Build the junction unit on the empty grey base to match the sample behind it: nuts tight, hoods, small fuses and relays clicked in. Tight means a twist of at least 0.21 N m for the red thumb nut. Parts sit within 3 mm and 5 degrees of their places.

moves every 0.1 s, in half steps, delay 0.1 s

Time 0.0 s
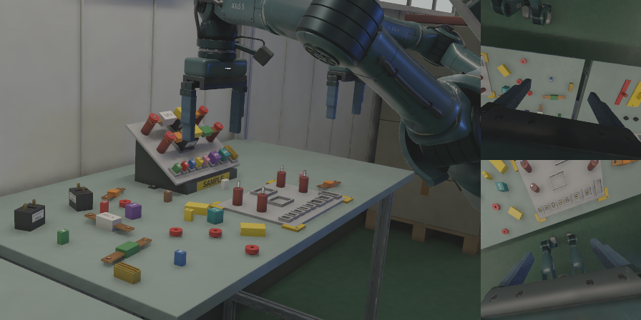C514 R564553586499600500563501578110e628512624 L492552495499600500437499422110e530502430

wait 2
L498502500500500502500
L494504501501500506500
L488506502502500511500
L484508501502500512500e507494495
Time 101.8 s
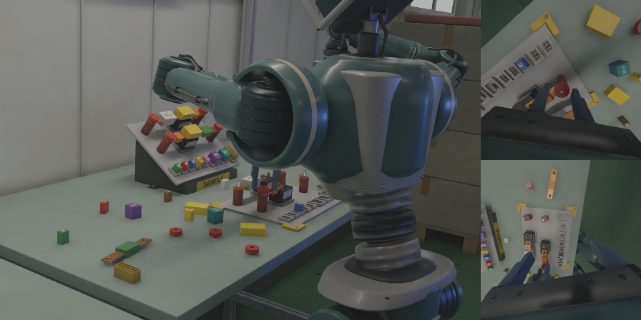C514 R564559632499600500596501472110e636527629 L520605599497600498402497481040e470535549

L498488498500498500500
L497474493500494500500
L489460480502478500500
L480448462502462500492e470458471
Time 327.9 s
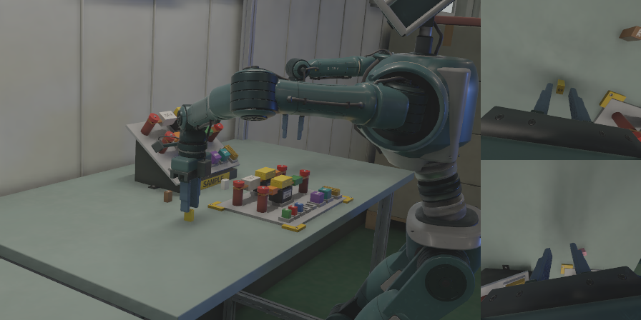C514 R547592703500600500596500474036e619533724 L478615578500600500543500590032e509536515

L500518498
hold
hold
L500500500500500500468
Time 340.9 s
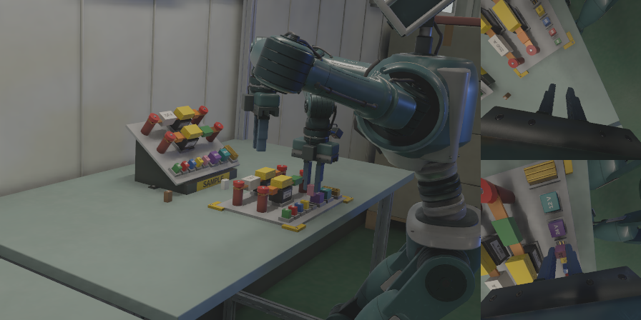C514 R553610611501600500584500445019e552532682 L516574571500600499523499403022e520520498

R500516500
hold
hold
hold
R498504500
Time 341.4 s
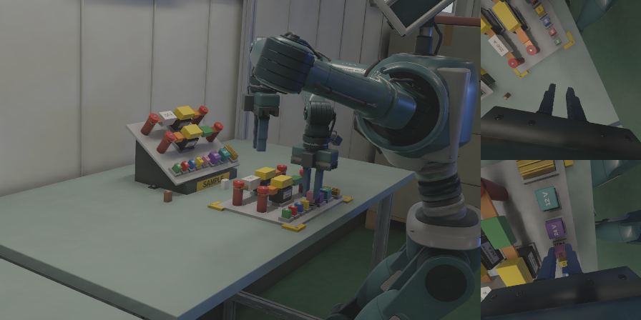C514 R553612611500600500584500445019e552534682 L516574571500600499523499403022e520520498

R496508499498500502500
R498510500
R500510500
R500512498
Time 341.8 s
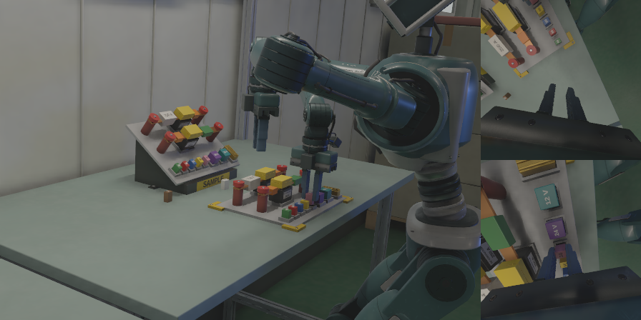C514 R552614611500600499584500445019e552535683 L516574571500600499523499403022e520520498

R500512498
R498512500
R498514500500500500500
R498518500
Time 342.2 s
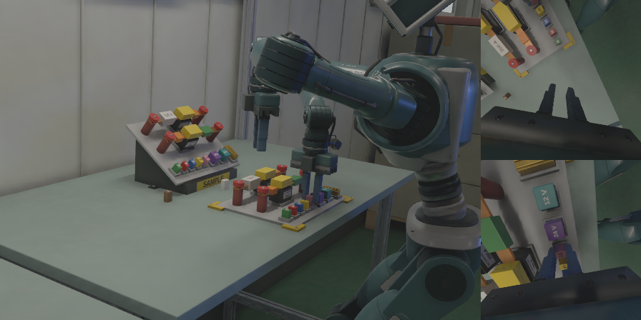C514 R553615611500600499584500445019e551536682 L516574571500600499523499403022e520520498

R498520500
R498522500
R498518500
R498514500
R498510500
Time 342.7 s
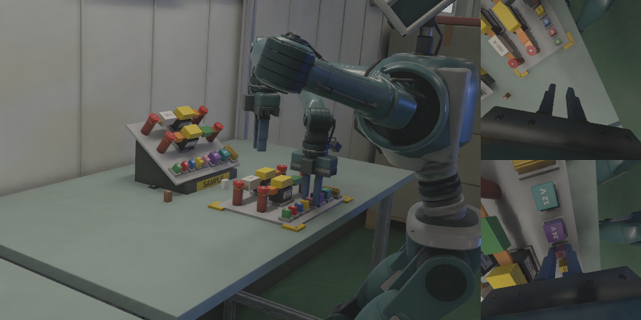C514 R553616611499600499584500445019e551537682 L516574571500600499523499403022e520520498

R498506500
R498502500
R498500500
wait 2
R498500500500500500510
R498500500500500500509
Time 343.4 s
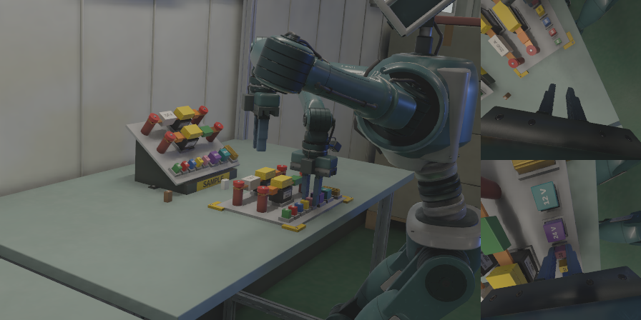C514 R553616611500600499584500445020e551537682 L516574571500600499523499403022e520520498

hold
hold
R500494500
R500484500
